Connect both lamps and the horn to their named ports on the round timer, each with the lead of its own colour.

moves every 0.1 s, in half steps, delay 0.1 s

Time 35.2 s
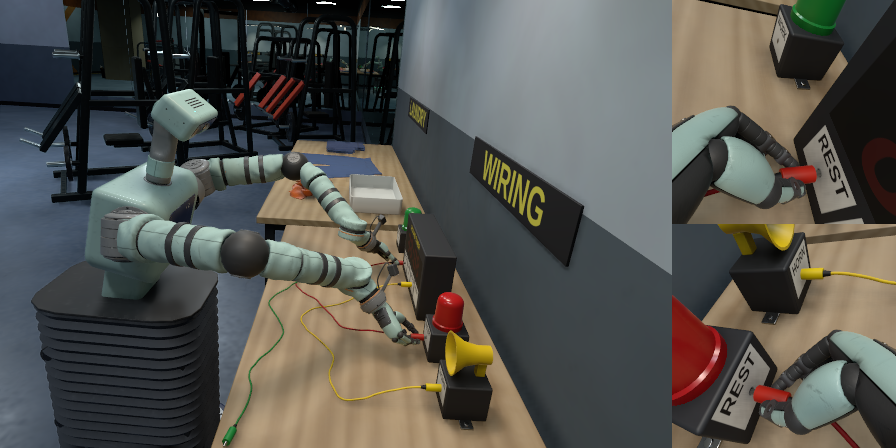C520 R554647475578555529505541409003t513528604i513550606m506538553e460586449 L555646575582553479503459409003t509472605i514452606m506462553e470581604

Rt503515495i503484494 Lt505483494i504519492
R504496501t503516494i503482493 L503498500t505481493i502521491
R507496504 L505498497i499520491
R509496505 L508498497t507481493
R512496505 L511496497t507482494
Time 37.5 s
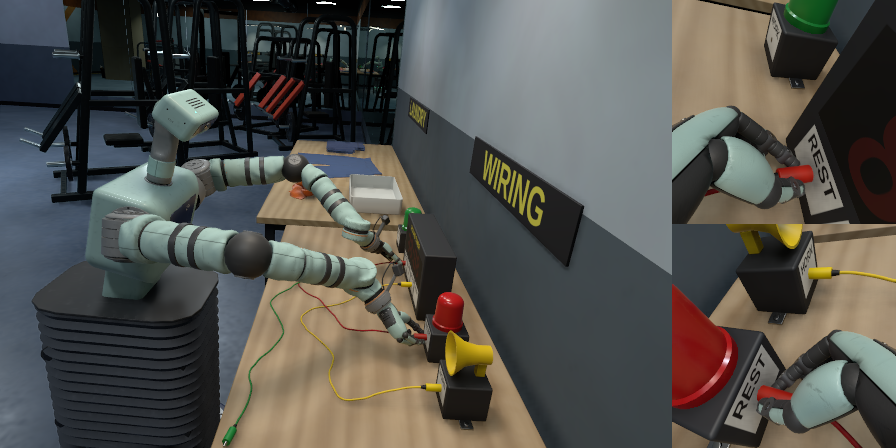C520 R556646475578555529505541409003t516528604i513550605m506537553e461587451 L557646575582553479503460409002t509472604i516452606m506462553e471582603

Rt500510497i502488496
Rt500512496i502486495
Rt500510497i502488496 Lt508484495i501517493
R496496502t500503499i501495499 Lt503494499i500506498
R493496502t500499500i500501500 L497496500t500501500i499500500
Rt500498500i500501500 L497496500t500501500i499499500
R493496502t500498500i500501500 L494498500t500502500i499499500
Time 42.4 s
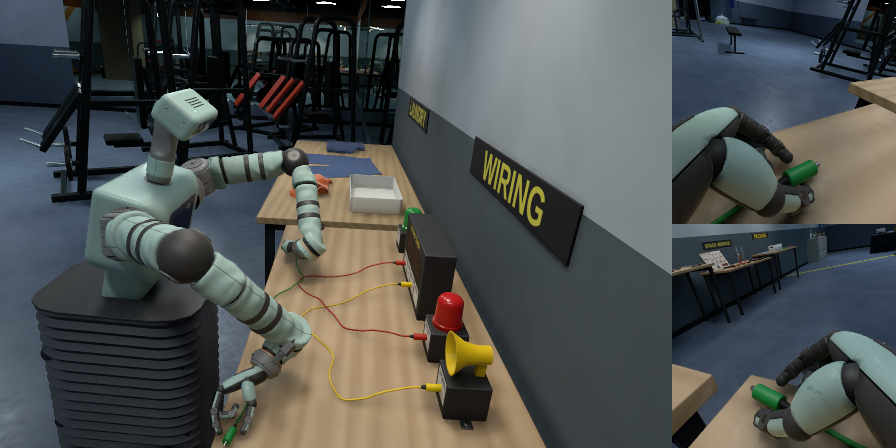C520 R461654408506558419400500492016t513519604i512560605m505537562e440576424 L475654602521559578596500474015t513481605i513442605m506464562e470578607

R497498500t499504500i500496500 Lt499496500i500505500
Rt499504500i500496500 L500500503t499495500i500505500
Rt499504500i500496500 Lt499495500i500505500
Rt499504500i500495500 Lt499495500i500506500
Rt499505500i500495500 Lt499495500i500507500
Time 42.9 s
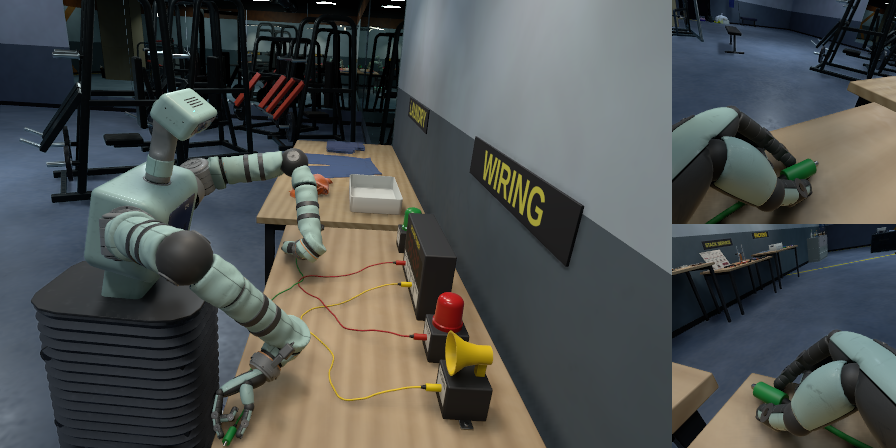C520 R461655408506558419400500492009t514524605i513555605m505537562e440577424 L475655602521559578596500474007t514475605i514447606m506464562e470579607

Rt499505500i500495500 Lt499495500i500508500
Rt499505500i500494500 Lt499496499i500506498
R501494501500498500500t499504498i500495498 L500500503t500490496i502512495m500500499
R502474504503490497500t500510496i502488496m500500498 L500488503497504500500t501483494i503518492m500500497
R503452511505480494500t501515494i503484493m501500497 L500474503496510499500t501481493i503519492
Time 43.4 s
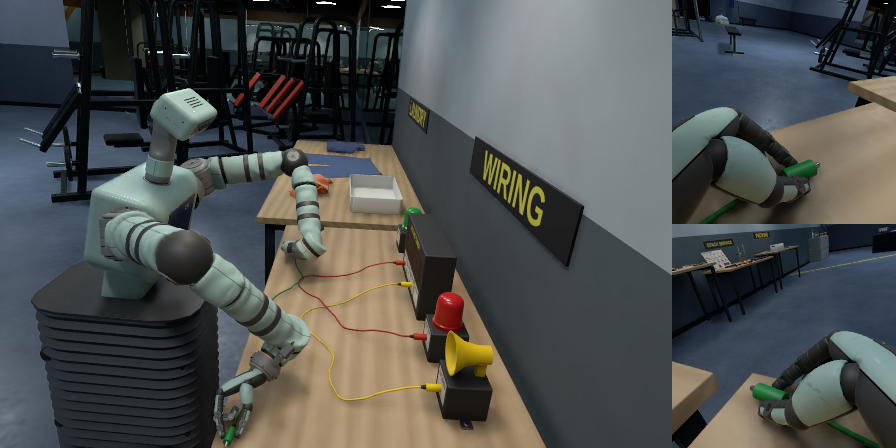C520 R461654408508558419400500490004t513527605i513552606m505537562e440577424 L475654603522559577596500473003t513473605i514451606m506464561e470579607

R513444533508470494500t501510497i501491497 L500460506496518496500t501487496i501512495m500500497
R529450558510466492500t500507498i500493498m500500497 L508454510495522493500t502492497i500508497m500500497
R542464576508466491500t501507498m500500497 L521460513494526495500
R550480585508466491500 L535468518494530495500t502491497i501509497m500500497
R556486588508466491500m500500497 L545476522493532493500t502492498
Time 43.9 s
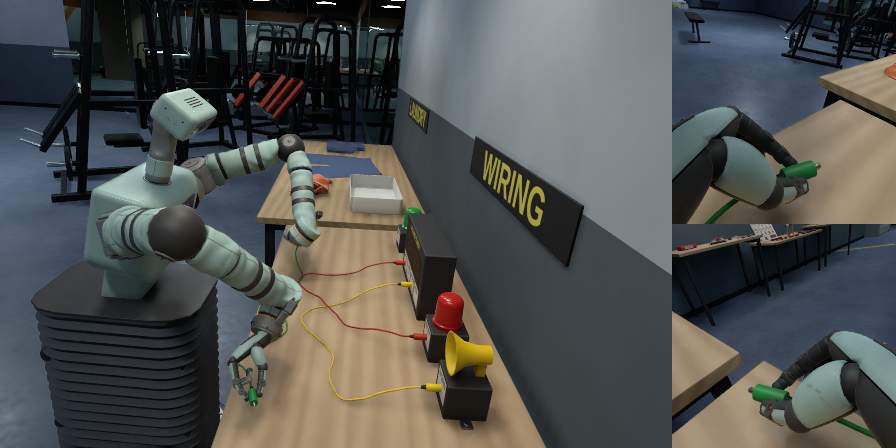C520 R471643422535563431408509462003t513529604i513551605m505537557e437567425 L479645604539562568589494454003t513473604i514451606m506463557e466568610

R554486586508468491500t501508498i502491497 L549482523493532493500t502491498m500500497
R551486586510468492500t501510497i502489496m500500498 L551484524493532493500t502489497i502511496
R551486586510466492500t501512496i502487495m500500498 L550484526494534492500t502487496i502513495m500499498
R551486586508466491500t502514495i502486494 L550486526492534490500t502485495i503514494
R554488586508466491500t502515494i503485494m500501498 L552488525491534492500t502484495i503516494
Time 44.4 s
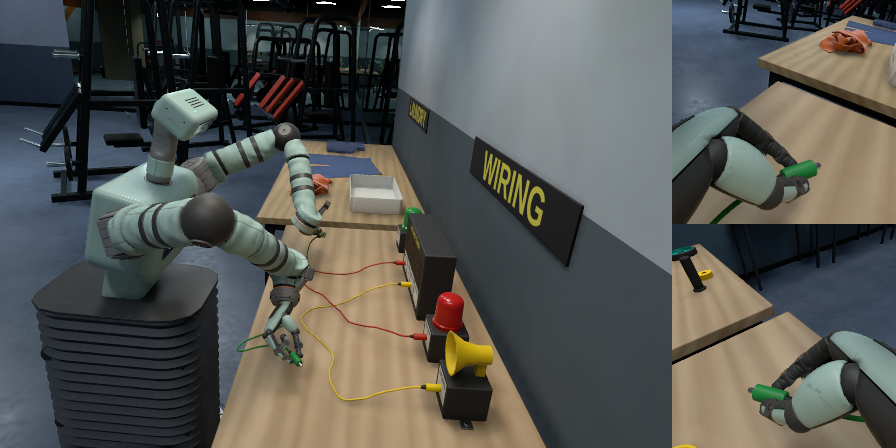C520 R487640446559564451426520436002t513529604i513550605m505537554e446565436 L495640610561563548570485430003t513473604i513451605m506463554e462560615

R554490586510468492500t502516494i503484494 L554492527493534493500t502482493i503517493
R554494586510468492500 L554492527493534493500
R554496583510466492500 L554494524493534493500
R554496583508466491500 L555496525492534490500t503483494
R554500583509468490500 L554498527492534490500
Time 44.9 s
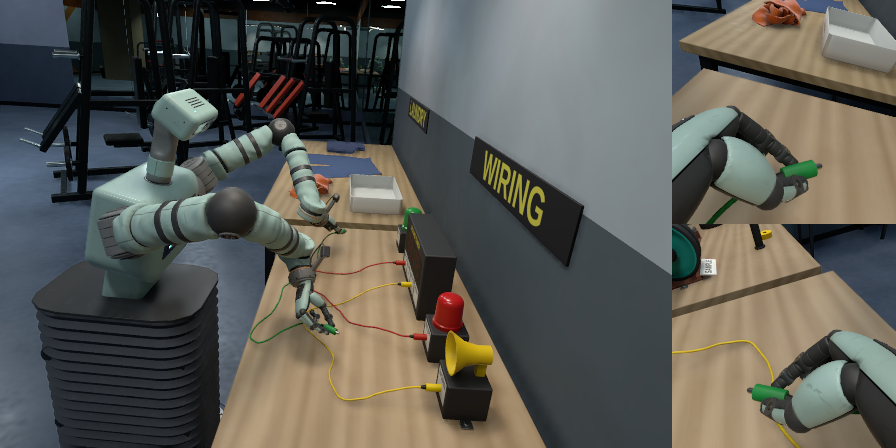C520 R504638471575562477450530418002t513530604i514551605m505538553e454565448 L511639616576562520543476413002t513472604i515451606m506462553e456559626

R556502585510468492500 L554500527493534493500
R556504585510468492500 L555504528493534493500
R557504583508468491500 L557506527491534492500
R555506582508468491500 L557508527491534492500
R555506582511466491500e516526539 L559508527491534492500
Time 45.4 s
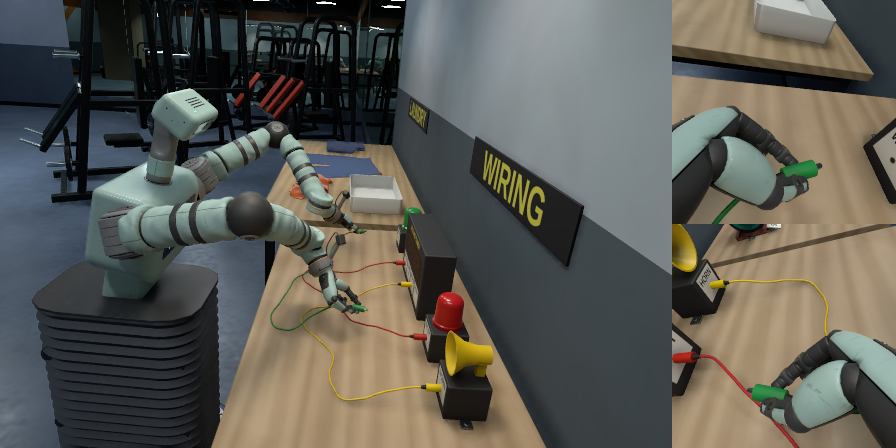C520 R521640496582556505479539410002t513530604i514551605m505538553e460571459 L528641622582557490511467406002t513472604i515451606m506462553e451563639

R557506580511466491500 L561510525491532492500
R558506579508468491500 L559512521494532492500
R565512569508466491500 L553514516495528493500
R568518556511466491500 L546514512494522495500
R557520530510472492500 L533510505496514496500
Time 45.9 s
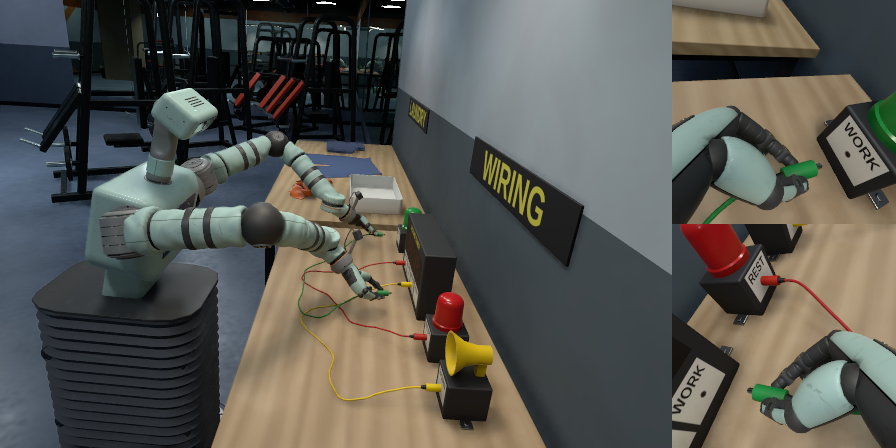C520 R539643519580549536511547412002t513530604i514551605m505538553e465579469 L545645626578551463483461410002t513472604i515451606m506462553e450572645

R540516506505480494500 L518506500497508497500
R521508497 L507500498t504485495i501515494m500500499
Rt503515495i502483493 Lt503491497i500510496
R500496494501500499500t503510497i501488496 Lt503492498i500508498
Rt502505499i500493498
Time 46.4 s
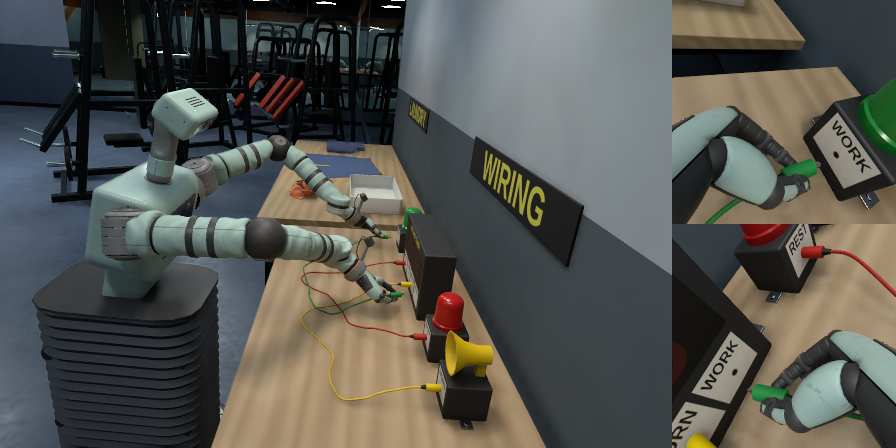C520 R546646523576545547522549416002t514529604i514551605m505538553e466587470 L549646627576549458477460411003t515472604i513451606m506462552e451576644

Lt501492498
R497498497 Li501509497
L498496496
hold
hold
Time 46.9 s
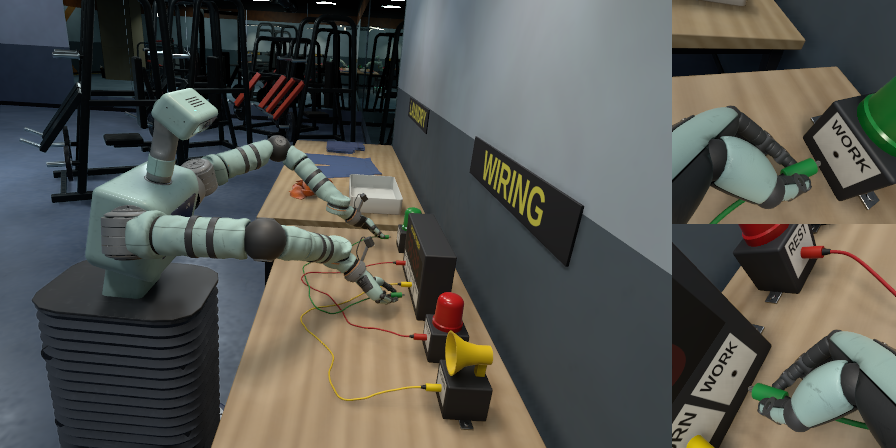C520 R547646522576544547523550416003t515528604i513551605m505538553e466587470 L549646626576549458477460411003t516473604i513451606m506462552e451576644

L497496497
Lt499492498
hold
R503496497500504500500 L505496497501500501500
R513496498500512503500 L518496498500498506500
R521498497500516503500t499506498 L524494497500496506500
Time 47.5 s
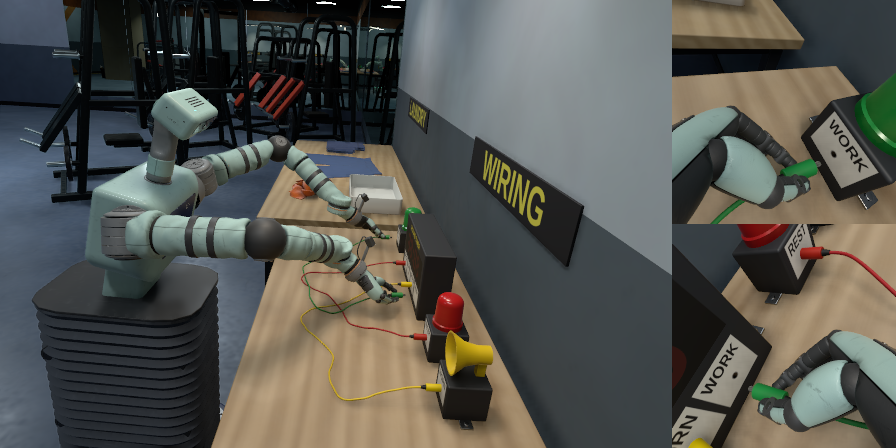C520 R547646522577545545520550416003t515528604i513551605m505538553e466587470 L550646626576550458478460411003t514473605i513451606m506462552e452576643

R524498497500514503500 L520494499
R520496496 L513496498501500501500
R513496498500504500500 L508496497
R507496498 L505496497
R505496497 L506496500
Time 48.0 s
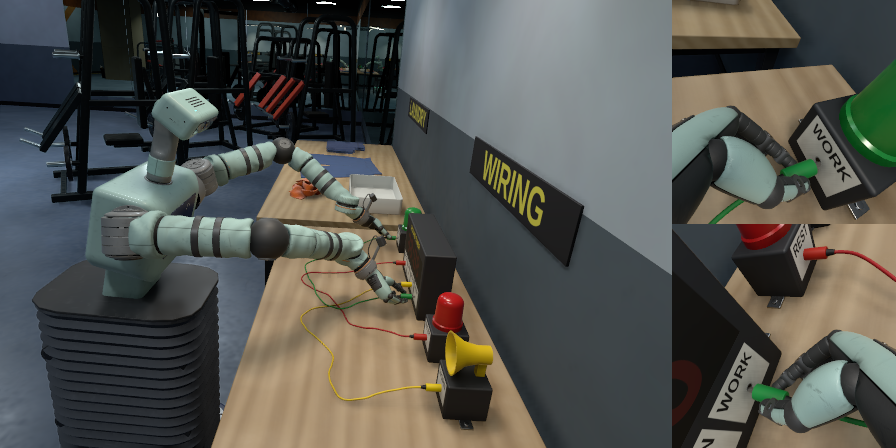C520 R553646522580547538512550414003t514528604i513551605m505538553e466590477 L555646626575552459480460411003t514473605i513451606m506462552e456576639

R505498497 L504496498t501491497i502510497
R504498498t501508498i501490497 L503496497t502489497i502511496
Rt502510497i502489496 Lt502487496i502513495
Rt502511496i502487495 Lt503486495i503515494
Rt502513495i502486494 Lt503484494i503516493
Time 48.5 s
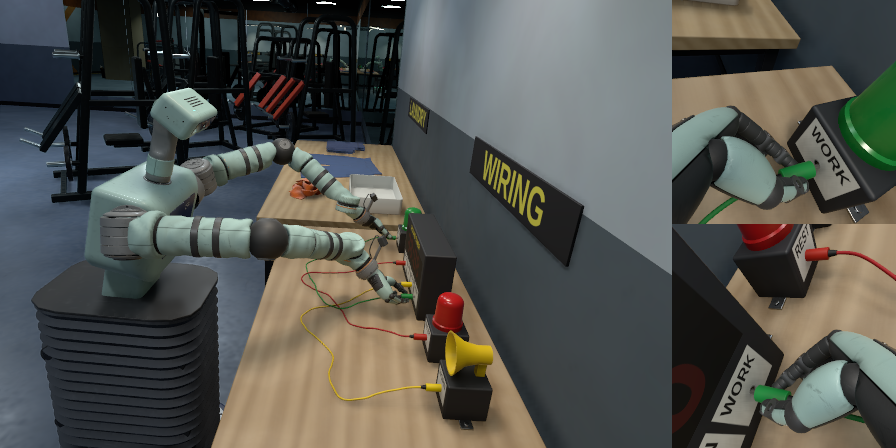C520 R554646522580547538511550414003t513529604i513550605m505538552e466591478 L556646626575552460480460411003t513473604i513451606m506462552e456577638

Rt503516494i503484493 L496496496t503482494i503517493
L486496495
Rt502515495 L479496497t502485495i502515494
Ri503484494 L474496499t502491497i502510497
L477496498t501493498i501508498
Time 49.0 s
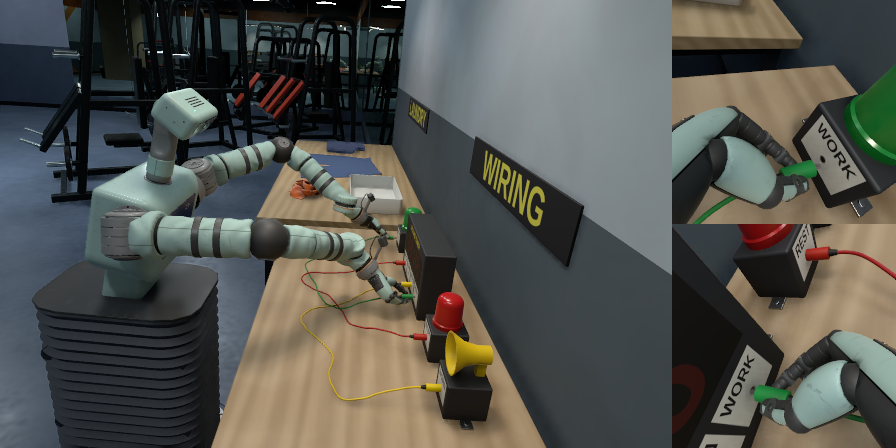C520 R554646521580547538511550414002t513529604i513550605m506538553e466591478 L553646626575552459480460411002t513472604i513451606m506462552e455576640

hold
Li501509497
hold
hold
hold
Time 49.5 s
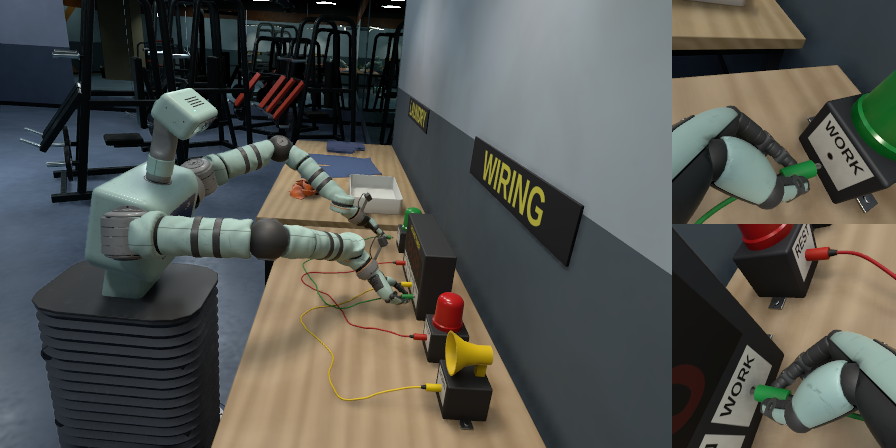C520 R554646521580547538511550414002t513530604i514550605m505538553e466591478 L551646626575552459480460411003t514473604i513451606m506462552e454575641

hold
L497498500
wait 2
Rt503515495
hold
L499496499500498500500
L503496497500492503500
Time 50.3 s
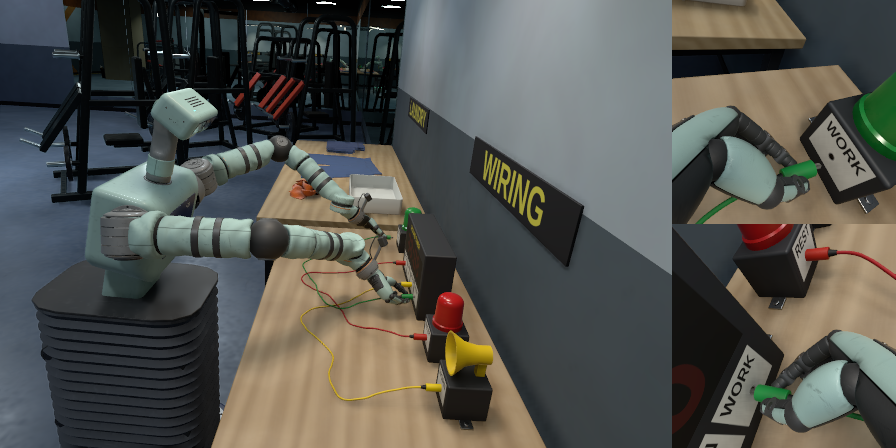C520 R554646522580547538511550414002t513530604i514551605m505538553e466591478 L551646626575552460480460411003t514473604i513451606m506462552e453576642

L508498497500486508500
L513498498500488508500e521510476
L517496496500492503500
L514496499
L510496498
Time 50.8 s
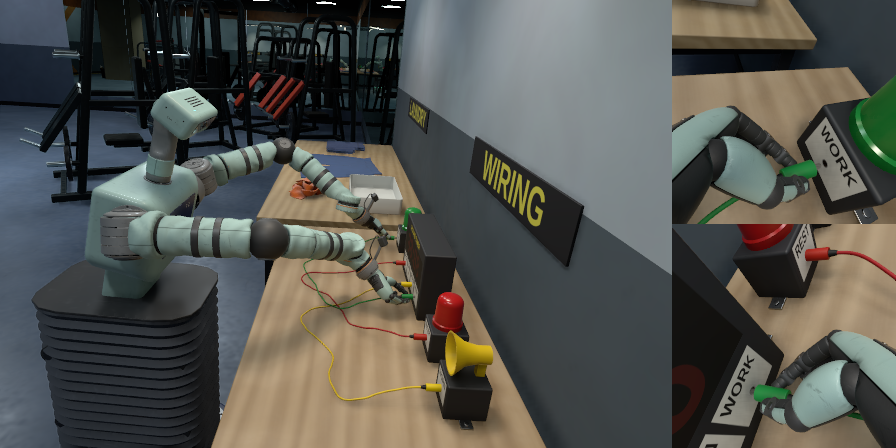C520 R554646521580547538511550414002t514530604i514551605m505538553e466591478 L555647626576556466490459409003t514473604i513451606m506462552e457576637

L507496498
L507496498
Lt501491497
Rt504515494 Lt502489497i502511496
Lt502487496i502513495
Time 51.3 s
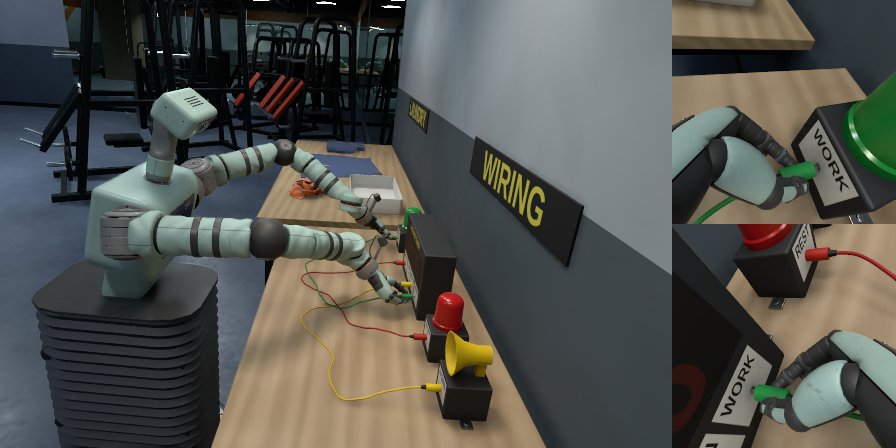C520 R554646522580547538511550414002t514530604i514551605m505538553e466591478 L556647627576555467490459409003t513473604i513451606m506462552e458577636

Lt503486495i503515494
L501496496t503483494i503517493
R506496500 L504496496t503482494
R510496501t502514495 L508494494
R511496502 L511496494
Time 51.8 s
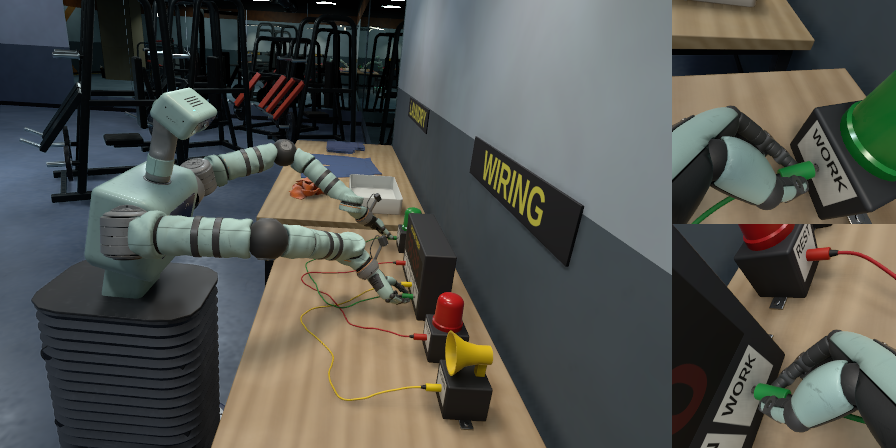C520 R555646522580547538511550414002t515530604i514551605m505538553e466591479 L557646626576556467490459409002t513472604i513451606m506462552e458577636

R511496502 L512496492500500500500
R514496502 L514496494
R517498502 L517498493
R518498500 L518498492
R517498502 L517498493
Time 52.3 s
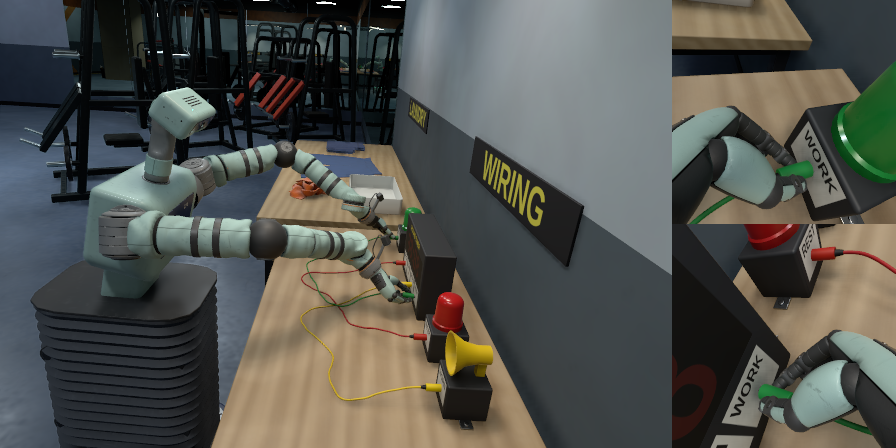C520 R556646522580547537511550414002t515530604i514551605m505538553e466592481 L559646626576556467491459409002t512471604i513450606m506462552e460579634

R513496501
Lt505485494i503519492
R500498500 L500498497
R493498499 L494500497
R494498497 L494498497
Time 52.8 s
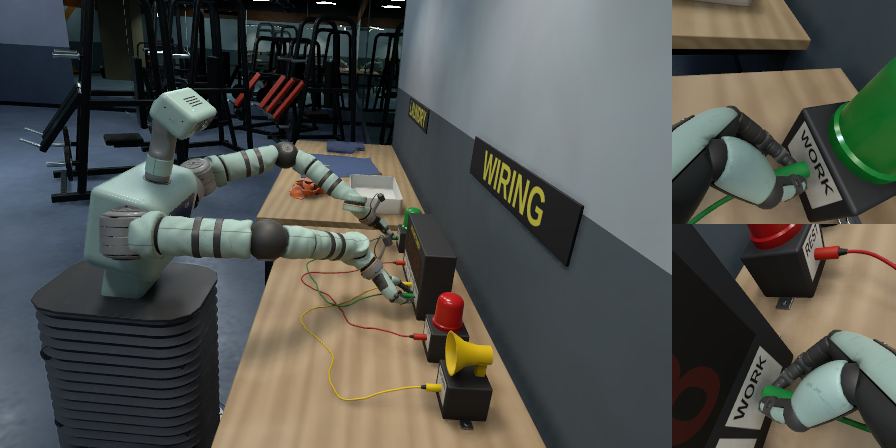C520 R557646522580547537511550414002t516530604i514551605m505538553e466593481 L559646626576556467491459409002t513471604i513450606m506462552e460579633

hold
hold
R496494499t500511496i502487495
Rt500504499i500496499
R493496499t500499500i500501500
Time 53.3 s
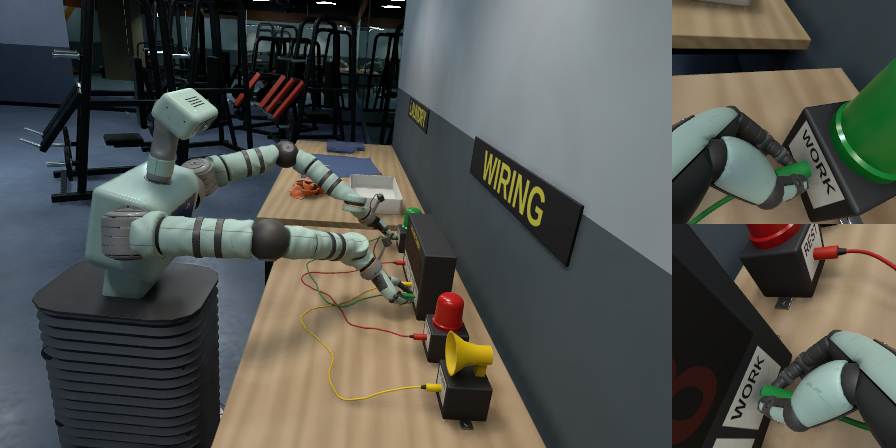C520 R557646522580547538511550414002t516529604i514551605m505538553e466592480 L559647626576556467490459409002t514471604i513451605m506462552e459578634

Rt500499500
R493496499t500498500i500501500
R491496498t500497500i500501500 Lt502486495i502516494
R488496495t499494500i500505500m500500501 Lt502492498i502510497
R484496494t498493500i499506499m500499505 Lt502493498i502509497
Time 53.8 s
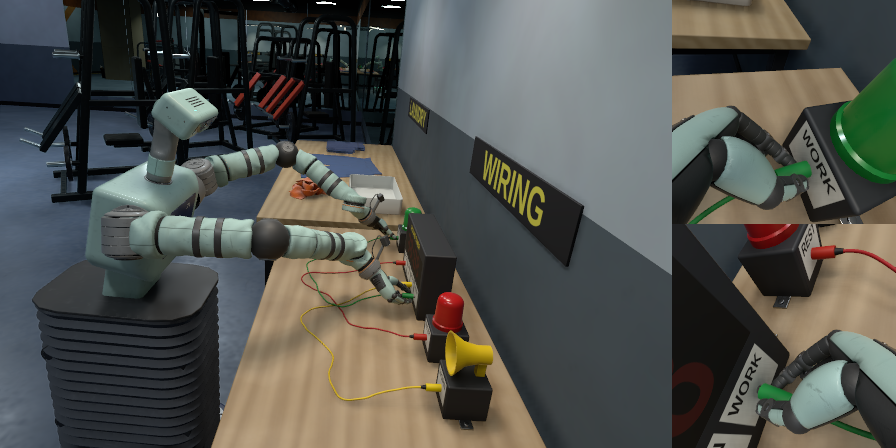C520 R556646522580546538512550414007t516526604i514554606m505538553e466591479 L559646626576556467490459409002t514471604i513450606m506462552e459578634

R480498495t498495500i499505500
R480498495t498497500m500500505 Li501510497
R481498494m500500505 Lt501493498
R483498495t499499500
R489496498t499499500m500499503
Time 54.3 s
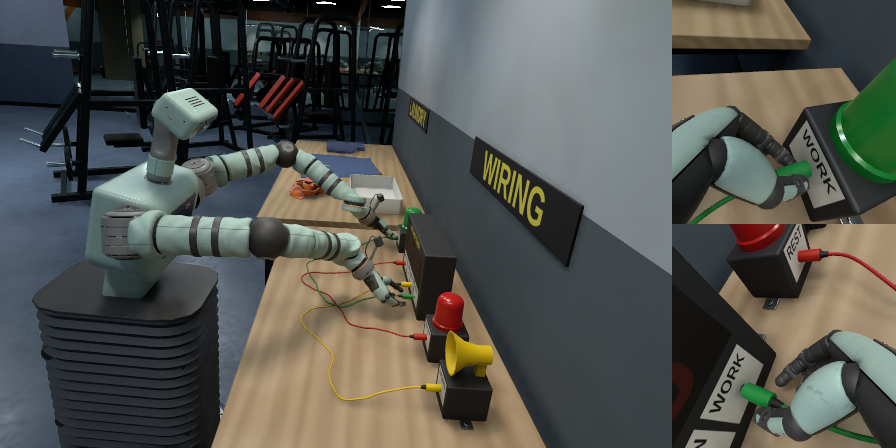C520 R551647521580546538512550414015t514520604i513559605m506537560e466589476 L559646626576556467490459409003t514472604i513450606m506462552e459578634

R494496497m500500502 Lt502491497i502511496
Lt502489497i502513496
Lt502491497i502511496
Lt501493498i501509497
Lt501491497i502511496
R497496497 Lt501489497i502513496
R496496496 Lt502487496i503514495
Lt502486495i503516494
Lt502484494i503518492
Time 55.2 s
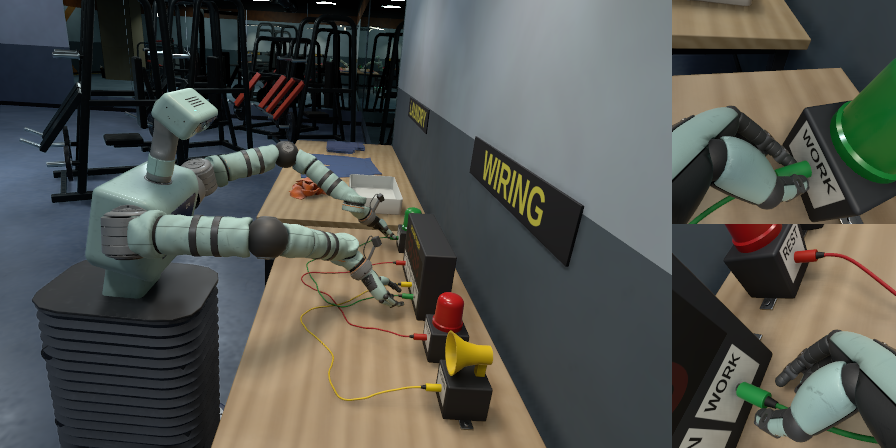C520 R550646521580546538512550414016t513520604i513559606m506537562e466588475 L559646626576556467490459409003t514472604i514450606m506462552e459578634

L497496497t502486495i502517493
Lt501485494i501518492
R497496500t500504500i500495500 Lt501484494i501519492
R496496504 Lt501486496i501516494
R496498504i500494500 Lt502485494i503517493
Rt499504500i500494500 Lt502484494i503518493
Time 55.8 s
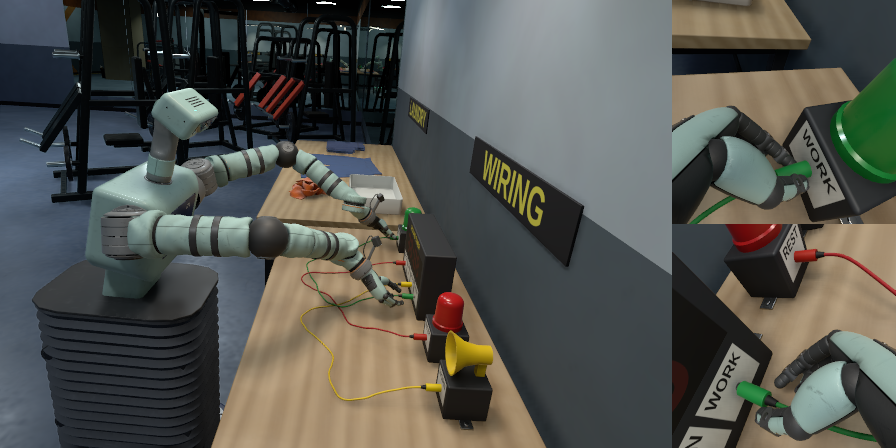C520 R550646522580546538512550414012t513522604i513556606m506537562e466588475 L559647626576556467490459409002t514472604i513451606m506462552e459578634

Ri500494500 Lt501489496i502513495
R499496499t500503500i501494500 Lt501494498i502509497
Rt500504500i501494500
Ri501494499 Lt501491497i502511496
R497496497501500499500t500502500i500499499 Lt500493498i501509497
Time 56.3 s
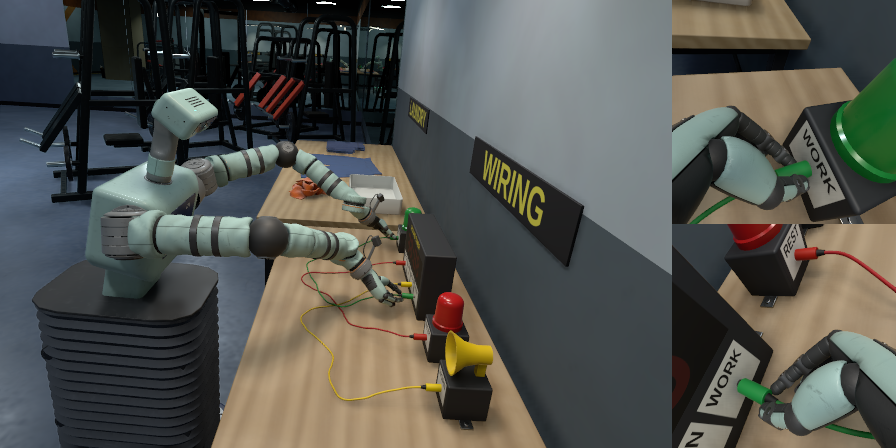C520 R550647522580547538512550414004t513526604i514549606m506537562e466589476 L559647626576556467490459409003t514472604i514450606m506462552e459578634

Rt501504499i501494498
Rt501510497i502488496m500500497
R500496497t502514495i503484494 Lt501492498i502510497
R504496496 Lt501490497i502512496
R508494497t501513496m500500497 Lt501488496i502514495
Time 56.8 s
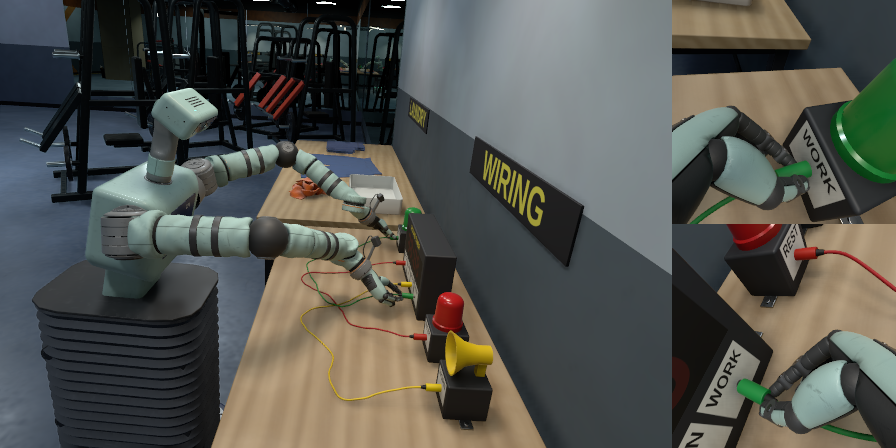C520 R550647522580546538512550414001t513528604i515546606m506537560e466589476 L559647626576556467490459409003t514472604i513450606m506462552e459578634

R513494498 Lt501491497i502513495
R516494501i499486494m500500497 Lt500489497i502514495
R517496502m500500497 Lt501487496i503516494
R518498500 Lt501486495i503518493
R518498500 Lt501484494i503519492
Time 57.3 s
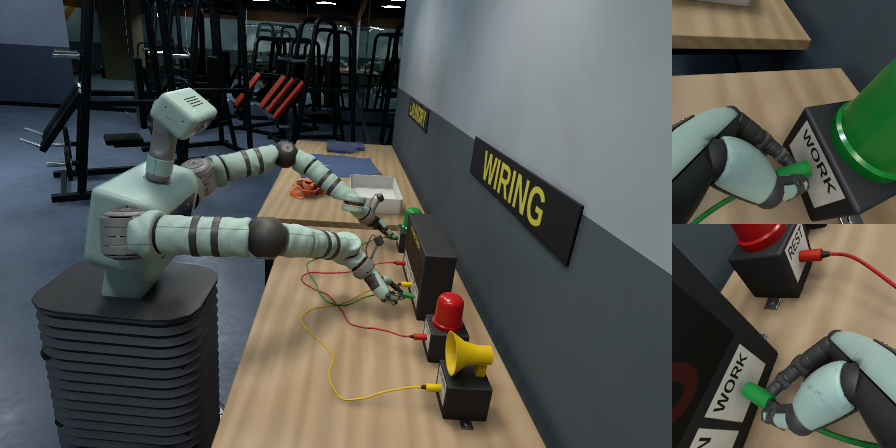C520 R552646522580546538511550414002t509525605i516544605m506537556e466590477 L559646626576556467490459409002t514471604i513450606m506462552e460579634

R518498500m500500498
R517500499
R510502498 Li495520491
R498502496
R493502496 Lt503484494
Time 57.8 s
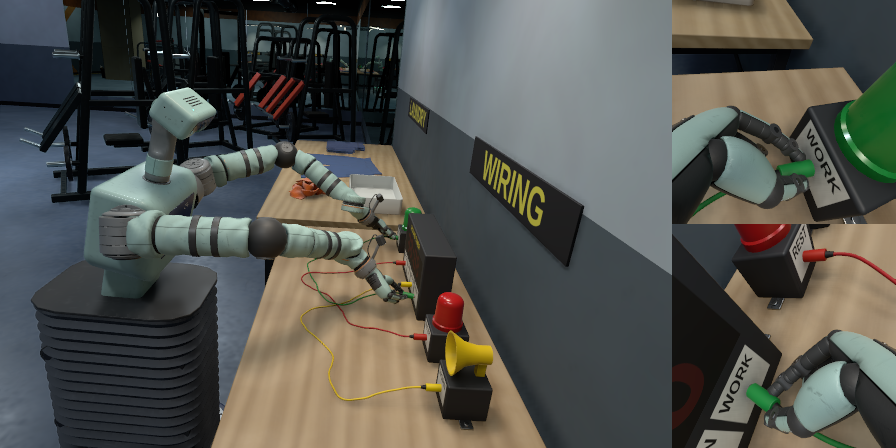C520 R553646522580546538512550414003t506524604i515544605m506537554e466590478 L558647626576556467491459409002t514471604i523452606m506462552e460579634

hold
Lt506483494i500519492
hold
hold
Lt505485495i502515494
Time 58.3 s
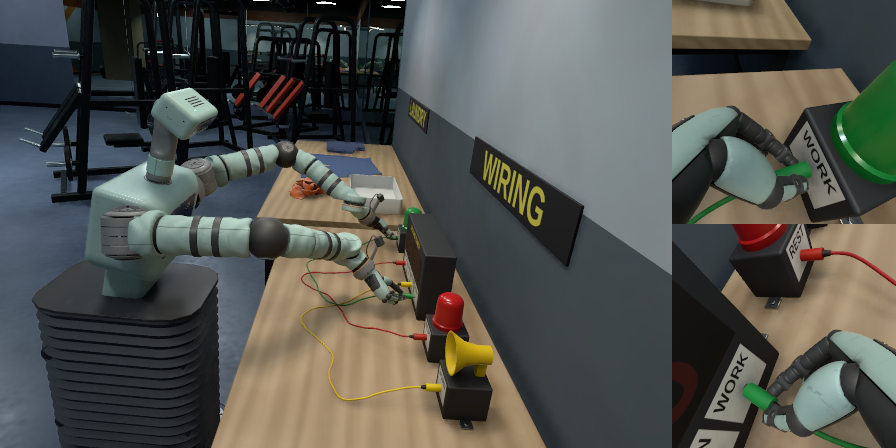C520 R552646522580546538512550414003t508525604i515544605m506537553e466590477 L559646626576556467490459409002t514472604i514451606m506462552e459578634

Rm500501499 Lt504486495i502514494
R499498499t506512497i500493497m500500501 Lt503491498i500509497
R497498497t505503499i499505500m500500505 Lt502493498
Rt505496500i498514501m500499507
R496498499t505494500i498515500 Li501509497
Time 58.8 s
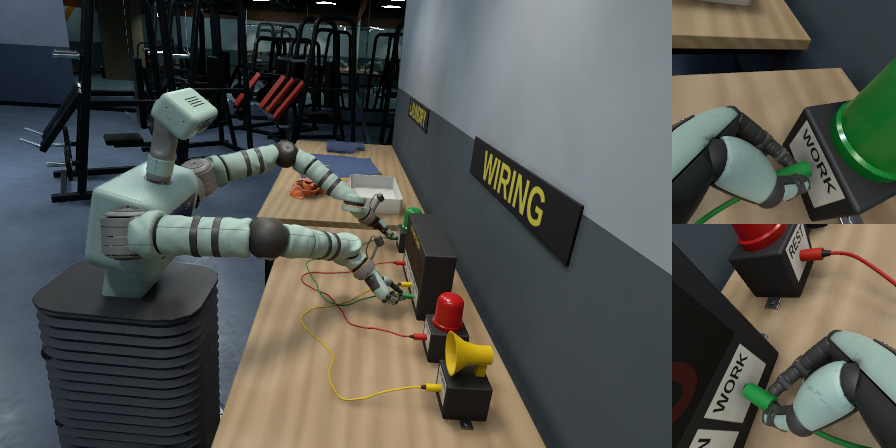C520 R552646522580546538512550414003t508525604i515545605m506537555e466590476 L559646626576556467490459409003t515472605i513450606m506462552e459578634

R494496497t504493500i498513500m500500502
Rt502496500i499505500m500500502
R494498500t501499500 Lt501491497
R495498503t500501500i500499500 Lt501492498
R495498503m500500502
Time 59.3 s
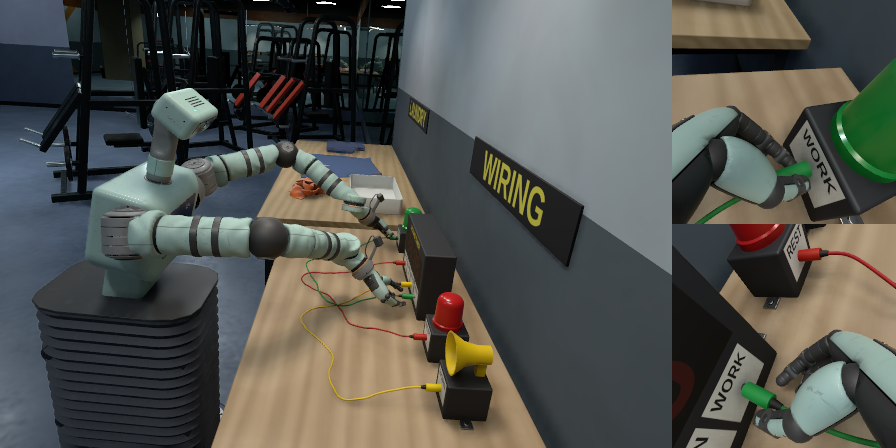C520 R551646522580546538512550414017t513519604i513560605m506537561e466589476 L559647626576556467490459409003t515473604i513451606m506462552e459578634

R495496503
R495496503
R495496503
hold
hold
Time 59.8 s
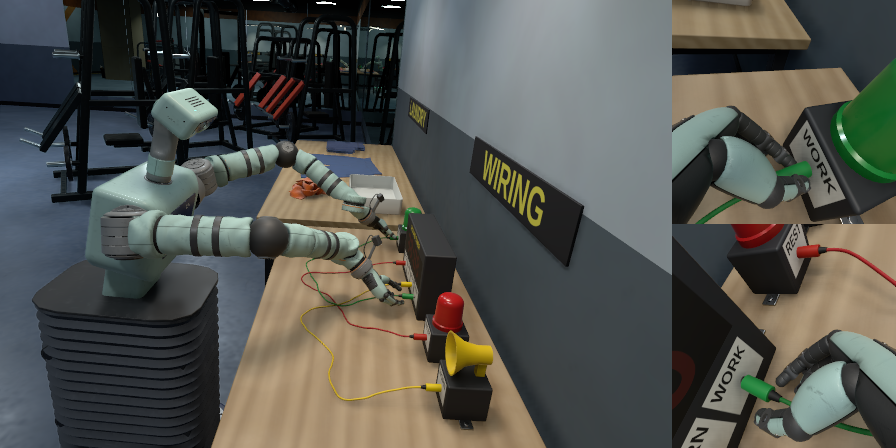C520 R551647523580546538512550414015t513520604i513559605m506536562e466589477 L559647626576556467490459409003t515473605i513451606m506462552e459578634

R497498497
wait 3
R496496496t499504500i500495500
R495496493
R497498495499500501500t500504500i500495500
Rt500504500i500495500
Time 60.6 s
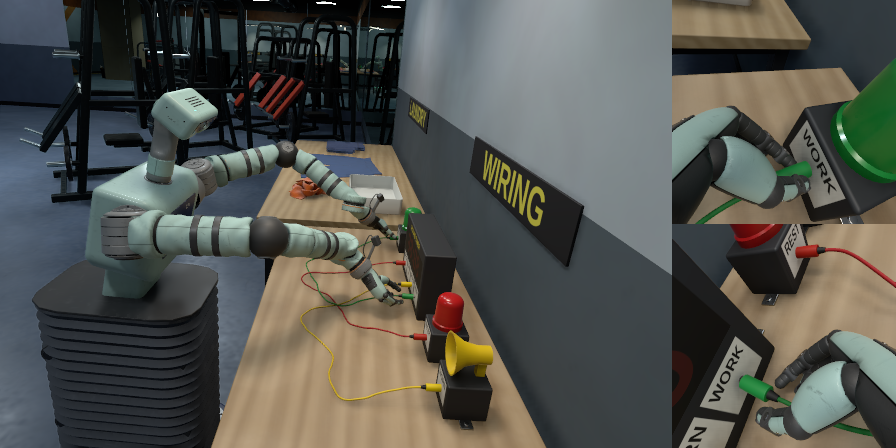C520 R550647523580546538512550414011t513522604i513556605m506536562e466589476 L559646626576556467490459409003t515473605i513451606m506462552e459578634

Ri500495500
Rt500503500i501495500
Rt500504500i501495500 Lt500492497m500500501
Rt500504500i501494500
Rt500504500i500500499
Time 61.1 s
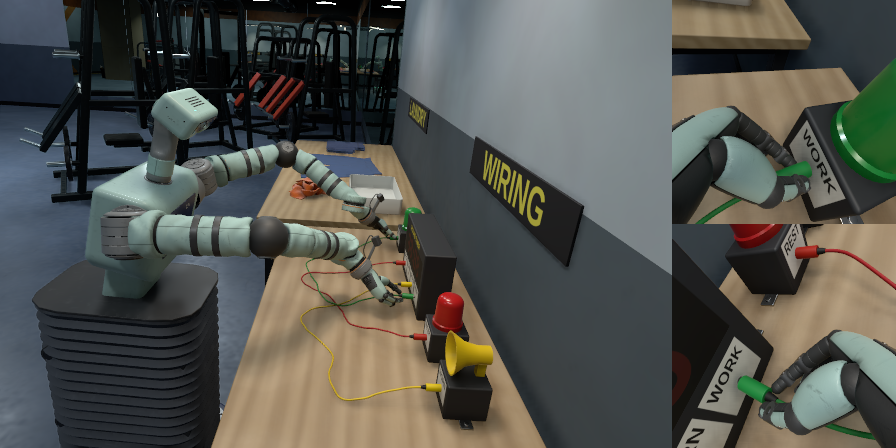C520 R550647523580547538511550414004t513527604i513550606m506536562e466589477 L559646626576556467490459409003t515473605i513451606m506462552e459578634

Rt500502499i500496498
Rt500507498i501491497m500500498
R503494494t501511496i502486495m500500497
R507494493t501512496i502486495
R511492494t501513496m500500497
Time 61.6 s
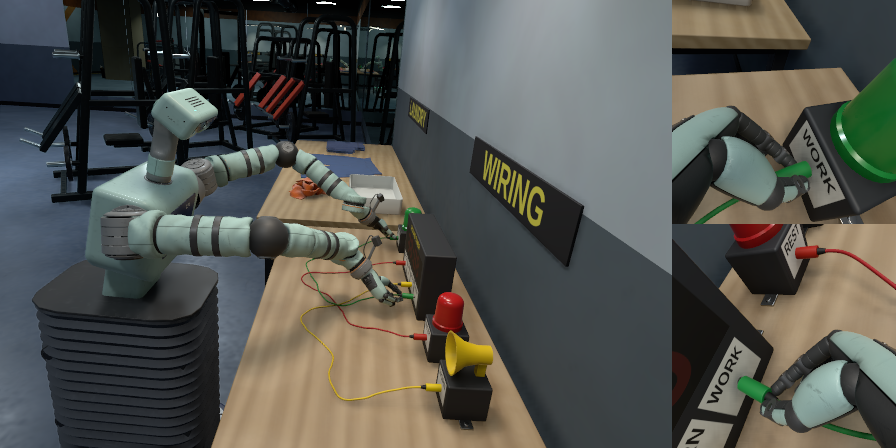C520 R550647522580547538511550414001t513528604i513547605m506537561e466589477 L559647626576556467490459409003t514473604i513451606m506463553e459578634

R514494496m500500497 Lt500490497i502511496
R514496499 Lt500489497i502513496
R517496499m500500497 Lt500487496i502514495
R517496499 Lt501485495i503516494
R518496498501500499500 Lt501484495i503518493
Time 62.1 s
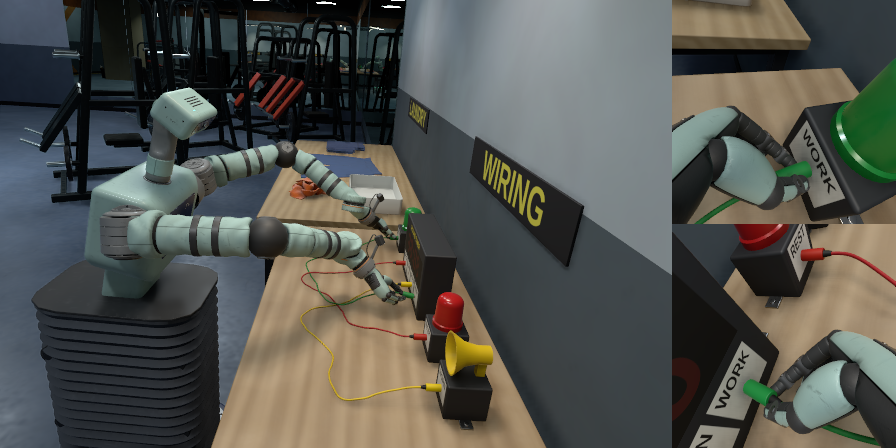C520 R552646522580547538511550414000t508529604i514546605m506537557e466590478 L559646626576556467490459409003t514472604i513450606m506463553e460579634

R518498498i502487495m500500498 Lt501484494i504519492
hold
R505500494
R495500493m500501498
R495500493
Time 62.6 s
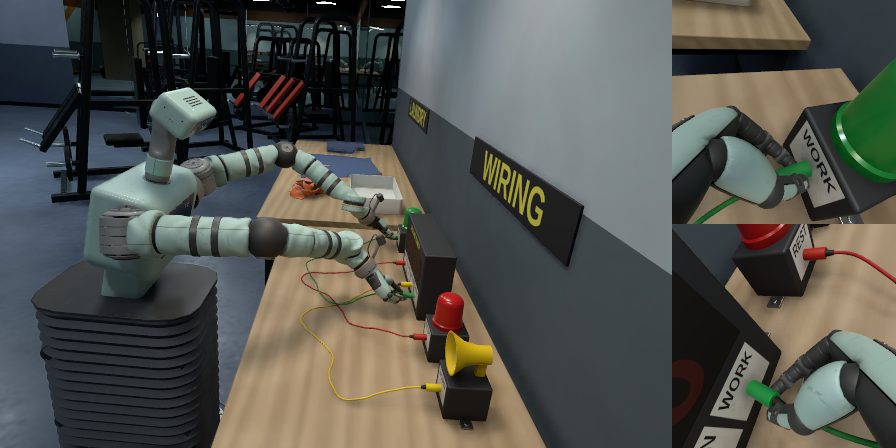C520 R553646522580547538512550414001t506528604i513547605m506537554e466590478 L559646626576556467490459409002t514471604i513451606m506463553e460579634

Lt499489496i502513495m500500499
Lt500487496i503515495
Lt499492498i501510497
Lt500495499i501507498
Rt506508498i501493497m500500502 L497496497t500498499i500503499
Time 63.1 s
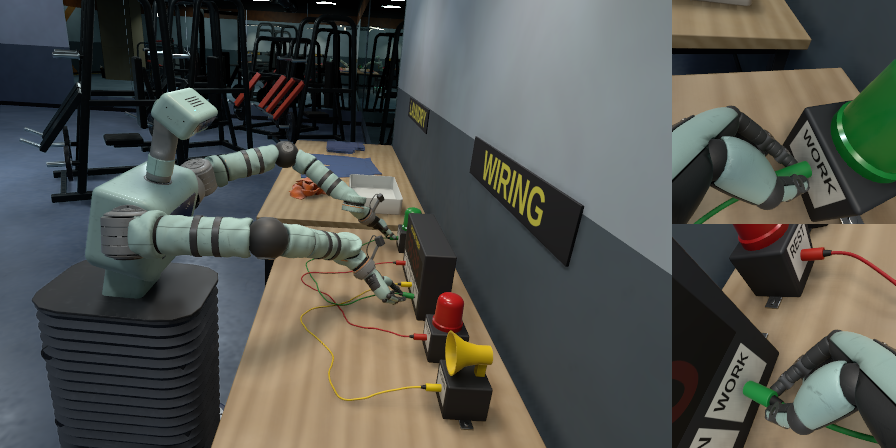C520 R552646522580546538512550414001t507528604i514547605m506538553e466590477 L559647626576556467490459409003t514472604i514451606m506463552e459578634

R497498497t506498500i500504500m500499504 Lt500500499i500500499
Rt505492500i499512500m500498507 L494496497t500501500i500499500
Rt505490501i499513501m499499507 Lt500502500i500499500
R498496496500502500500t504491501 L493496499t500502500i500498500
R496496499500504503500i500504500 L491494498t500505500i500493499m500500502
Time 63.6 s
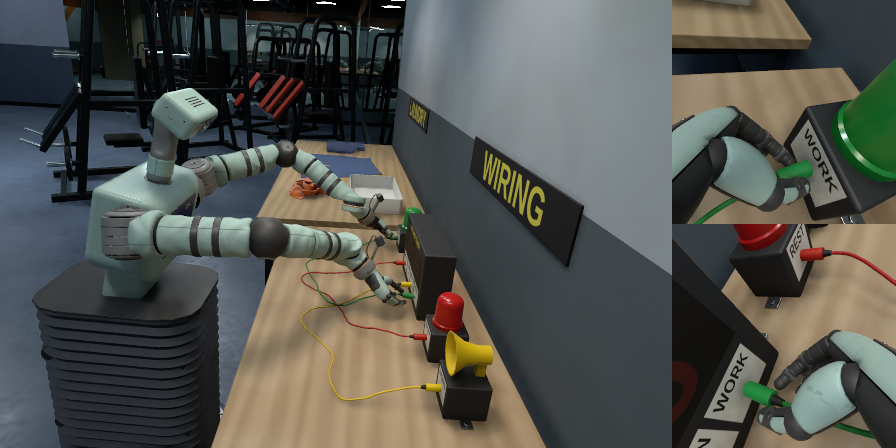C520 R552646522580546538512550414013t512521604i513557605m505536560e466589477 L558647626576556467490459409006t514474604i513448606m506463552e459578635

R497496500500504503500t500499500m500500502 L480482498t499511500i499488499m500501506
R499496499500504503500 L469468499t499516500i499485499m500501504
L452456497t499512500i500488500m499500505
R499496499500504500500 L438448498m499500505
R497496500500504500500 L432450498t500502500i500498500m500500505
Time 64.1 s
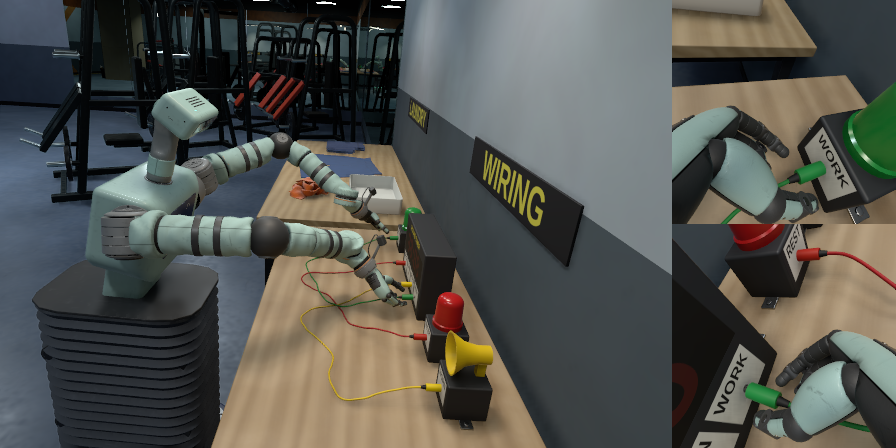C520 R553646522580548535507550414017t513518605i513560605m505536563e466589478 L550640626576555467490459409028t513489604i512432605m505463558e454572639

R497496500500504503500 L435458498
R499496499500504503500 L448470499
R500496497500504503500 L464480498m500500501e478498518
L481488497
R499496499501504501500
